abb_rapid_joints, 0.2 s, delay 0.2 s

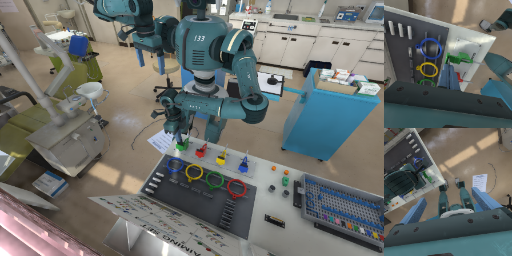R joints 118 17 -86 100 -61 96 -94, 352 -4 1228, 0 0 -100, 0 -100 0, 110. L joints 75 40 -89 113 75 -93 -2, 393 159 952, -3 12 -99, -96 -27 -1, 0. Torso joints 472. Base. Camera 780 549 1533, -57 -46 -69, -63 78 0
T_ROB_R: MoveAbsJ [118.5,16.8,-86.0,100.4,-60.8,96.4,-93.7], vmax, fine, tool0;
T_ROB_R: g_MoveTo 110.0;
T_ROB_L: MoveAbsJ [75.1,40.3,-89.1,112.6,75.5,-93.2,-1.7], vmax, fine, tool0;
T_ROB_L: g_MoveTo 0.4;
Set_torso [472.0];
Set_base [0.0,0.0,0.0];

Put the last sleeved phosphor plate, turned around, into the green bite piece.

T_ROB_L: MoveAbsJ [74.6,39.9,-89.4,111.1,74.8,-92.5,-3.2], vmax, fine, tool0;
Set_base [0.1,0.1,0.0];
